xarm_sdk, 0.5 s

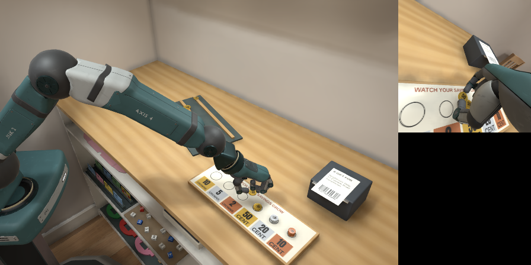R 717 17 38, 0 0 -100, 100 0 0, 9, tips 18 30 107, 18 63 108, 6 44 63. Camera 605 -563 694, -3 80 -60, 100 0 -6
arm.set_servo_cartesian([717.1, 17.4, 37.6, -179.8, -0.2, 90.0])
arm.set_gripper_position(78)
arm.move_thumb(17.8, 29.8, 106.7)
arm.move_index(18.0, 62.8, 107.9)
arm.move_middle(6.4, 44.3, 63.1)

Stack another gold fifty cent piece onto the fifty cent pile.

arm.set_servo_cartesian([727.9, -14.9, 29.3, -180.2, -0.2, 87.5])
arm.set_gripper_position(0)
arm.move_thumb(18.7, 35.5, 103.6)
arm.move_index(19.1, 55.8, 104.8)
arm.move_middle(6.5, 44.3, 63.0)
